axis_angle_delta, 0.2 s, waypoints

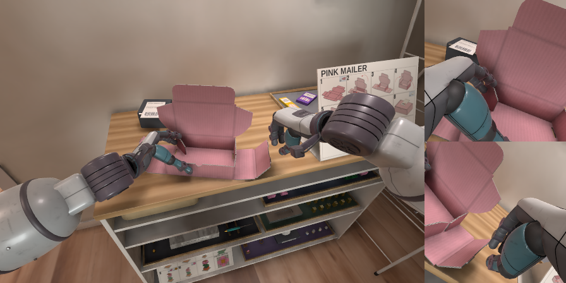R 669 -196 119, 27 -3 -96, 92 30 25, 13, tips 22 41 153, 30 74 154, 6 74 154. L 703 101 55, 36 -70 -62, -92 -39 -9, 119, tips 22 15 151, 35 -126 154, 6 -126 155. Base. Head 0 41. Camera 226 0 514, 76 0 -65, 0 -100 0

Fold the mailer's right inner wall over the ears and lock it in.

right position: 0.2 -0.1 -0.5; rotation: -0.19 0.97 0.17 0.1; gripper: 1.2; thumb: 0.0 0.0 0.0; index: 0.0 -0.1 0.0; middle: 0.0 0.0 0.0
left position: 0.1 -0.1 -1.0; rotation: -0.02 1.00 0.06 2.3; gripper: 10.5; thumb: 0.0 -0.3 0.1; index: -0.5 0.6 0.1; middle: 0.0 0.0 0.0
base: 0.0 0.0 0.0
